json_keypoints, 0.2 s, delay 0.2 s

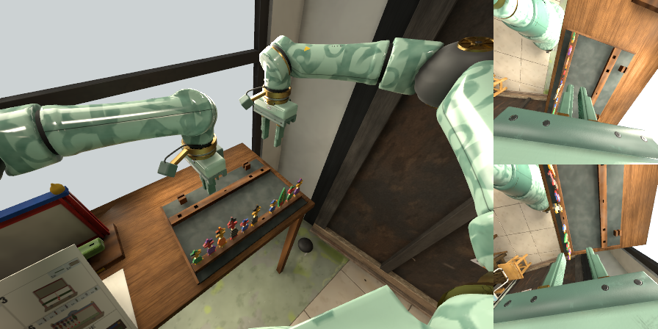R 520 -237 355, 1 0 -100, 92 39 1, 40. L 432 -31 310, 1 0 -100, 92 39 1, 11. Base. Camera 104 -28 689, 69 -22 -69, -31 -95 0
{"right": {"points": [519.2, -237.3, 475.3, 492.3, -248.7, 355.1, 547.3, -225.7, 355.5]}, "left": {"points": [431.5, -31.8, 429.5, 446.7, -25.2, 309.7, 418.2, -37.3, 309.4]}, "base": [0.0, 0.0, 0.000]}

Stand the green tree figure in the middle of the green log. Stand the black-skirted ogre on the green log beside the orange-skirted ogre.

{"right": {"points": [519.9, -235.3, 475.4, 493.0, -247.0, 355.3, 548.0, -224.1, 355.5]}, "left": {"points": [432.0, -30.1, 428.7, 447.1, -23.8, 308.8, 418.6, -35.9, 308.6]}, "base": [-13.2, -23.8, -0.067]}
